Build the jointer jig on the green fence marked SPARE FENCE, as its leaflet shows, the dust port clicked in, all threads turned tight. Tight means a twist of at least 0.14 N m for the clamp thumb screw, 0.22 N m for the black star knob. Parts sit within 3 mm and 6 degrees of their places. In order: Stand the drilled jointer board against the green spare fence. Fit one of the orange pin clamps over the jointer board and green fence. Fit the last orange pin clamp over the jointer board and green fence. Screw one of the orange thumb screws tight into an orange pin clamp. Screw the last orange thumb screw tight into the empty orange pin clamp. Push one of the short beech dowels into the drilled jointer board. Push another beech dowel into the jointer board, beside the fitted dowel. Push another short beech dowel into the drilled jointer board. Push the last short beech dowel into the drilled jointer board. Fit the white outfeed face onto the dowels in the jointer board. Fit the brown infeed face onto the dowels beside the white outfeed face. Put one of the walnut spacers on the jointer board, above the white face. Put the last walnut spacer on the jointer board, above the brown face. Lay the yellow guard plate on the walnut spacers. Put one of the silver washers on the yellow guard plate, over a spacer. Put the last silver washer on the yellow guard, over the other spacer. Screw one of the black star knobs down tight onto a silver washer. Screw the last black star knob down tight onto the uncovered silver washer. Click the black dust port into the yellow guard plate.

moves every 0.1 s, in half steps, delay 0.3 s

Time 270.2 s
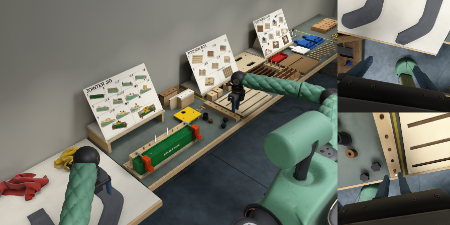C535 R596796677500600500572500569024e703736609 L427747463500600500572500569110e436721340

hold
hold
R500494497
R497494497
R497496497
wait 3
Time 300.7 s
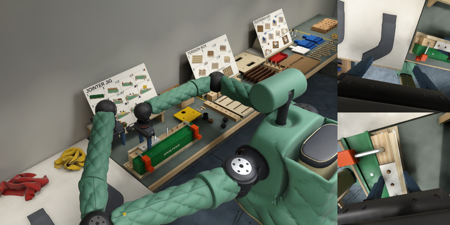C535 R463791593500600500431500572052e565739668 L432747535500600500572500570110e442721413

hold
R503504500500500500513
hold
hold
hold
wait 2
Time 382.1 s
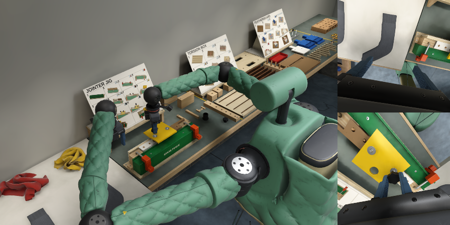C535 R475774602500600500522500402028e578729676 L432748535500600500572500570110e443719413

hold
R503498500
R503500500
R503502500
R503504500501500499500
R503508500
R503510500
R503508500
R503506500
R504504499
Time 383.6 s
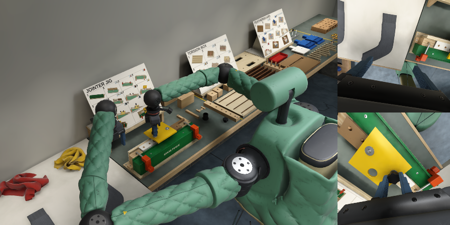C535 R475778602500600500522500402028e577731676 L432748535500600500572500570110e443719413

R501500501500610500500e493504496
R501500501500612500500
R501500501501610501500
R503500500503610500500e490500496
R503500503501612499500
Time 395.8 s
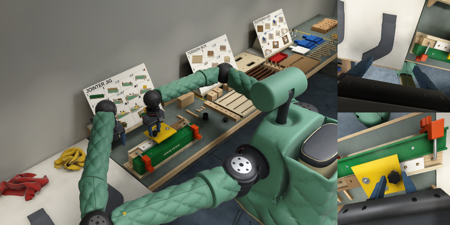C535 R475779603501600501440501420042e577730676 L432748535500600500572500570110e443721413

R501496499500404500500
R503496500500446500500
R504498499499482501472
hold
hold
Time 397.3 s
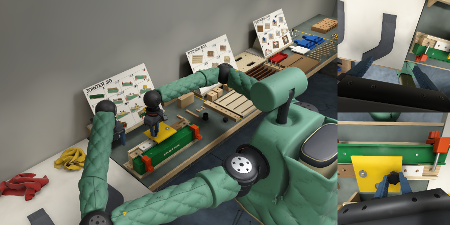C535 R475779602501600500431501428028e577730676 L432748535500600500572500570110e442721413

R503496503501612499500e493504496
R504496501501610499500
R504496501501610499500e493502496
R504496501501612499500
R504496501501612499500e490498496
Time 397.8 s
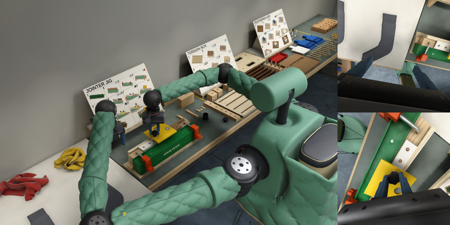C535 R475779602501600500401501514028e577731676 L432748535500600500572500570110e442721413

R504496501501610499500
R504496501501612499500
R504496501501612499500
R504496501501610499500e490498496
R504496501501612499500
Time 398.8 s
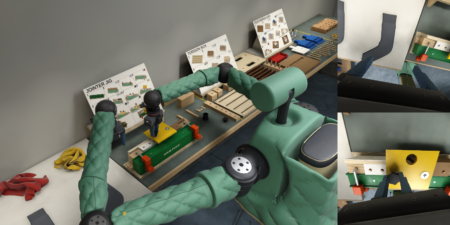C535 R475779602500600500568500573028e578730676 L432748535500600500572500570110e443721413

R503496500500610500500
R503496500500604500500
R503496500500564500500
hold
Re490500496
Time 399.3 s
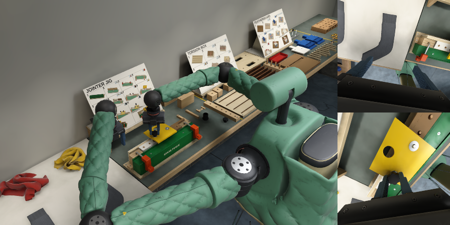C535 R475779602500600500598500480028e578730677 L432748535500600500572500570110e443721413

hold
hold
R503496500500500500514
hold
hold
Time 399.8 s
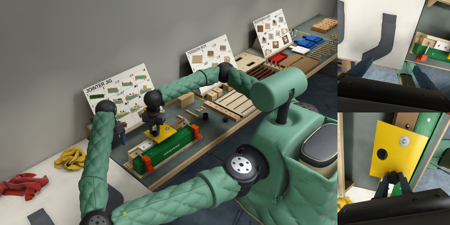C535 R475779602500600500596500471028e578729677 L432748535500600500572500570110e443721413

hold
R503498500500492500500
R503498500500454500500
R503498500500414500500e490506496
R503496500500394500500
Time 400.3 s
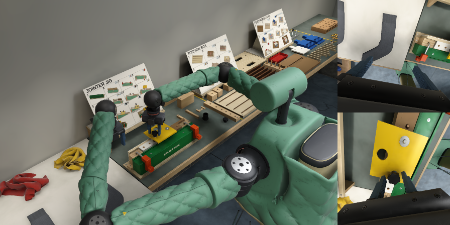C535 R475779603500600500596500473042e578729676 L432748535500600500572500570110e443721413

R503496500500390500500
R504498499499392499500e490504496
R504496499499392499500
R503496500500390500500
R503498500499390501500e493508496
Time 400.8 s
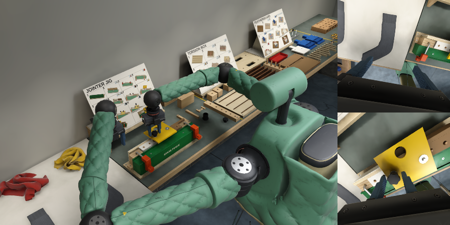C535 R475779602501600500579500561042e578730676 L432748535500600500572500570110e443721413

R503496500499392501500
R503496500500392500500
R503498500500390500500e489502494
R503496500500390500500
R503496500500392500500
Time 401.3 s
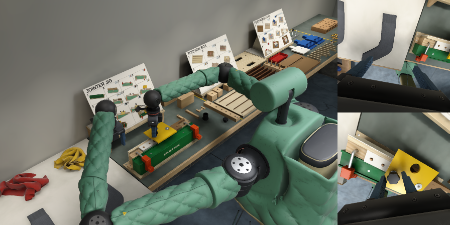C535 R475779603501600500487500599042e577730676 L432748535500600500572500570110e443721413

R504498499500390500500
R503498500499390501500e493502496
R503496500499390501500
R503496500500392500500
R504498499500390500500
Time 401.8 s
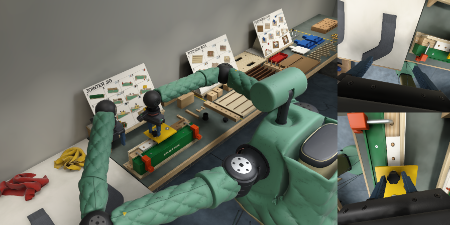C535 R475779603501600500408501539042e577730676 L432748535500600500572500570110e442721413

R503496500500390500500e493504496
R503496500500390500500
R503496500499390501500
R503498500499392501500e493502496
R503496500500390500500
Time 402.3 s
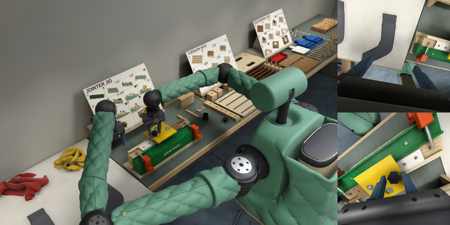C535 R475779603501600501420501440042e577730676 L432748535500600500572500570110e443721413

R503496500500390500500
R503498500500394500500
R503498500500426500500
R503496500500472500472e493500496
hold
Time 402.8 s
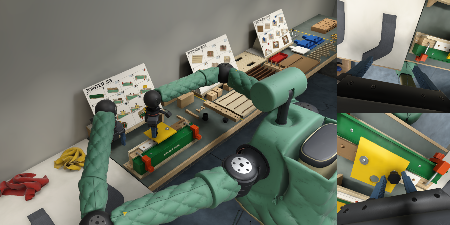C535 R475779603501600501510501400042e577731676 L432748535500600500572500570110e443721413

R503496500499500501500
R503498500
R503498500500504500500
R503498500500538500500
R503498500500582500500
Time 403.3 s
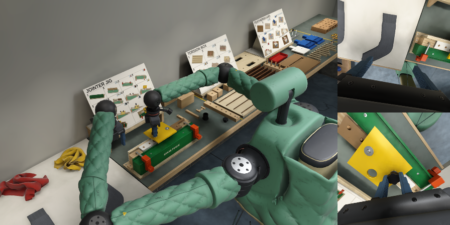C535 R475779602500600501522501403028e577730676 L432748535500600500572500570110e443721413

R503498500500606500500e493506496
R501498501500608500500
R501498501500610500500e493504496
R503498500500610500500
R504498501501612501500
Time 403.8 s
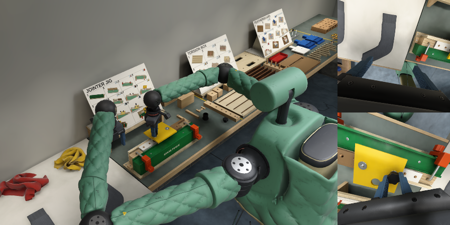C535 R475779602501600501453501412028e577730676 L432748535500600500572500570110e442721413

R503498503501610501500e493502496
R503498503500610500500
R503498503501610501500
R503498503501608501500e493502496
R503498503501610501500
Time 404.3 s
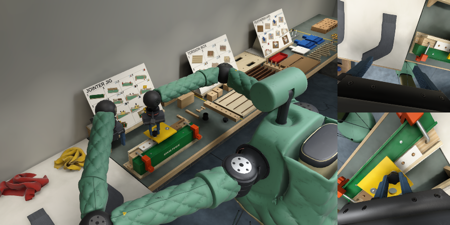C535 R475779602501600500400501496028e577730676 L432748535500600500572500570110e442721413

R503498503503610500500
R503498503503612500500e493504496
R504498501503608500500
R504498501501610499500e493502496
R504498501501608499500
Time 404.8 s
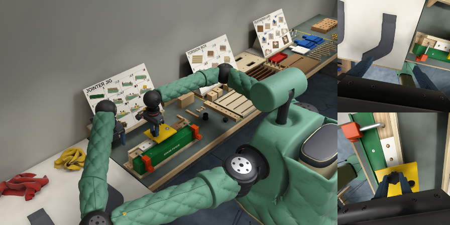C535 R475779602501600499446501584028e578731676 L432748535500600500572500570110e442721413

R504498501501608499500
R504498501501612499500e489498494
R504498501501612499500
R504498501501612499500
R504498501500608497500e487500493
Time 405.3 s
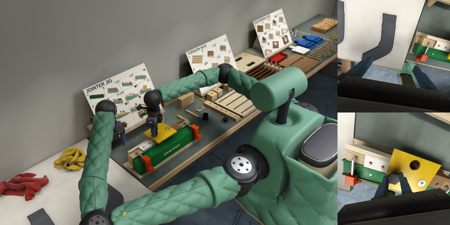C535 R475779602500600499544501590028e578730677 L432748535500600500572500570110e442721413

R504498501500608497500
R503498500500608497500
R503498500500608497500
R503498500500580497500
R503498500500534497500
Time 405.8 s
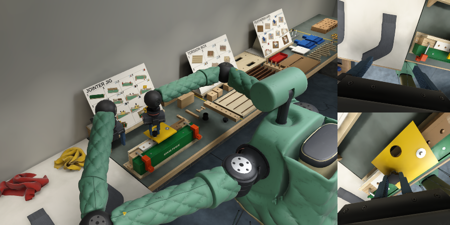C535 R475779602499600500600501506028e578730677 L432748535500600500572500570110e442721413

hold
hold
R503498500500500497514
hold
hold
hold
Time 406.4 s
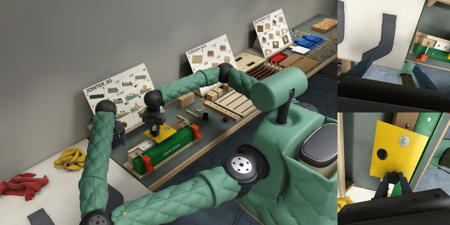C535 R475779602499600500595501470028e578730677 L432748535500600500572500570110e443721413

R504496499500488500500e493498496
R504496499500448500500
R503496500500410500500
R503498500499394499500e494506497
R503498500499392499500
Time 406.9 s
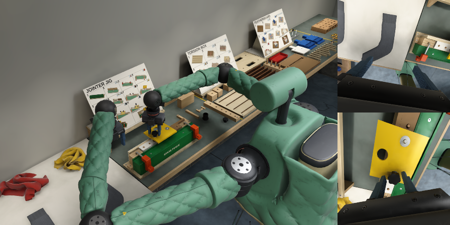C535 R475779602500600500598500479042e578729676 L432748535500600500572500570110e443720413

R503496500499390501500
R504498499499390501500e493508496
R503496500500392500500
R503496500500392500500
R503498500500390500500e493506496
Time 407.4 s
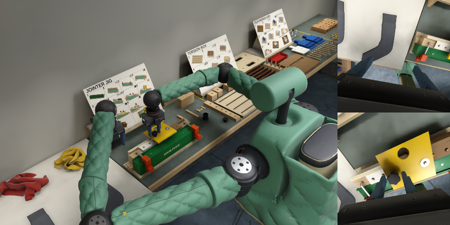C535 R475779602500600500570500571042e578730676 L432748535500600500572500570110e443721413

R503498500500390500500
R503496500500392500500
R504496499500392500500e493506496
R503496500499392501500
R503496500500392500500e493502496
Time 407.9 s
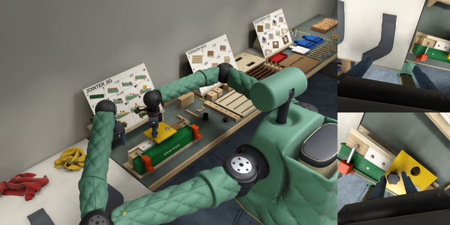C535 R475779603501600500474500597042e577731676 L432748535500600500572500570110e443721413

R503498500500390500500
R503496500500392500500
R503498500499390499500e493506496
R503496500500388500500
R503496500499390501500
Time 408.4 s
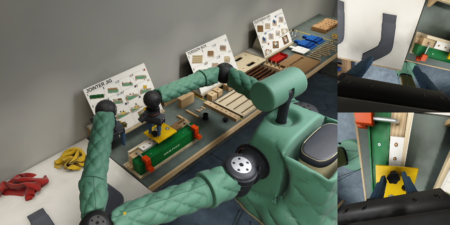C535 R475779603501600500404501528042e577731676 L432748535500600500572500570110e443721413

R504498499499390501500e493502496
R503498500500392500500
R503496500500388500500
R503496500500390500500
R503498500499390501500e492506494
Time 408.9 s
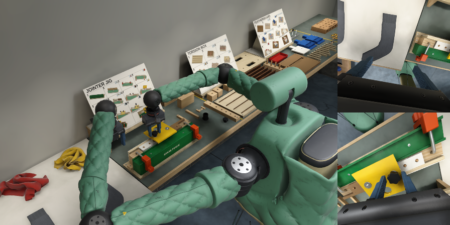C535 R475779603501600500427501432042e577730676 L432748535500600500572500570110e443721413

R503498500499396501500
R503496500500432500500
R504496499500476500472
hold
R503498500
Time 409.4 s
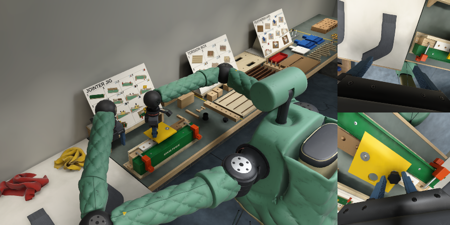C535 R475779603500600500518500402042e577731676 L432748535500600500572500570110e443720413

hold
hold
hold
R501498501500504500500
R501498501500542500500e493502496
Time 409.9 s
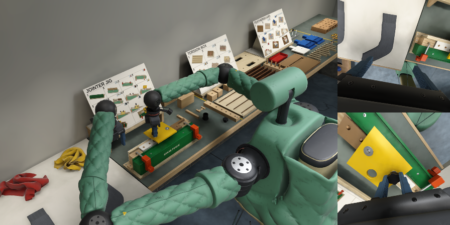C535 R475779602500600500522500402028e577731676 L432748535500600500572500570110e443720413

R501498501500584500500
R501498501500604500500
R501498501500610500500e493504496
R501498501501612499500
R503498503501614499500
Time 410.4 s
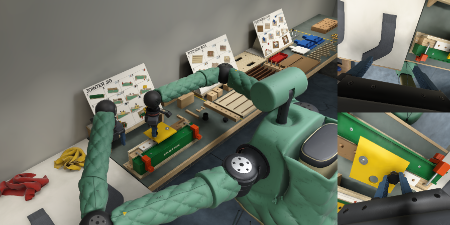C535 R475779602501600500471500404028e577731676 L432748535500600500572500570110e442720413

R503498503503610500500e493504496
R503498503501610499500
R503498503501610499500e493502496
R504498501501610499500
R504498501501610499500e493502496
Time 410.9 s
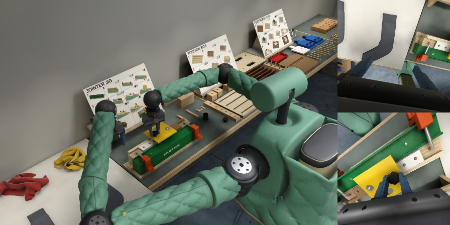C535 R475779602501600500403501477028e577731676 L432748535500600500572500570110e442721413

R504498501501610499500
R503498503501612499500
R504498501501612499500e493504496
R504498501501612499500
R504498501501612499500e490498496
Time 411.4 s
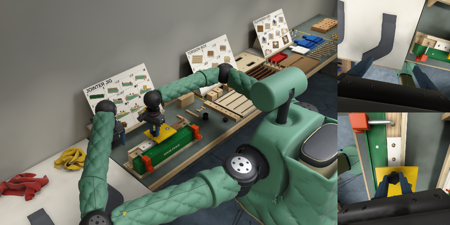C535 R475779602500600500430500572028e578731676 L432748535500600500572500570110e442720413

R504498501501610499500
R504498501500610497500
R504498501500610497500e493504496
R504498501501608499500
R504498501501610499500
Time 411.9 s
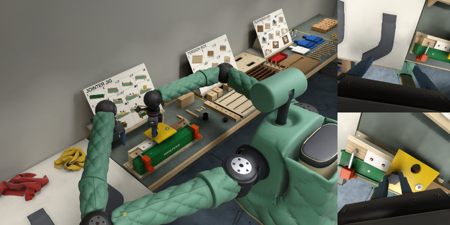C535 R475779602500600500528500596028e578731676 L432748535500600500572500570110e442721413

R504498501499608499500e493502496
R503498500499606499500
R503498500499576499500
R503498500500532500500
hold
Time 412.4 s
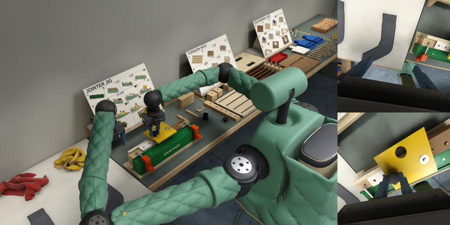C535 R475779602500600500596500527028e578729677 L432748535500600500572500570110e442720413

hold
R503498500499504499514
hold
hold
hold
hold
